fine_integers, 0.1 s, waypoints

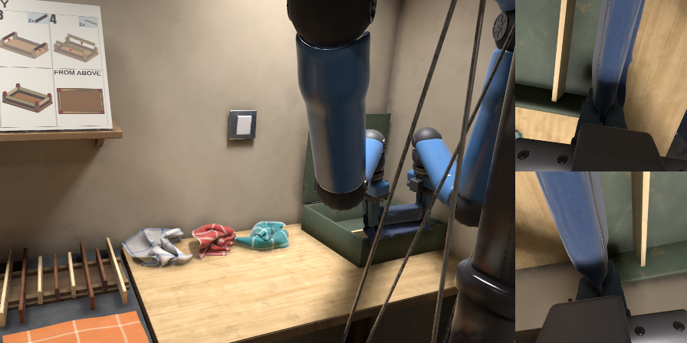R 432 -439 124, 4 -21 -98, 100 2 4, 8. L 425 -228 125, 5 -21 -98, -100 -2 -4, 9. Base. Camera -424 577 549, 85 -45 -26, -45 -89 5
43176,-43891,12399,20749,21103,-1795,835,42503,-22834,12473,21498,-21099,2724,917,0,0,0

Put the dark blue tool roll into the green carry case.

44286,-43886,12238,20763,21108,-1802,464,43724,-22744,12372,21475,-21057,2615,579,19,3,0
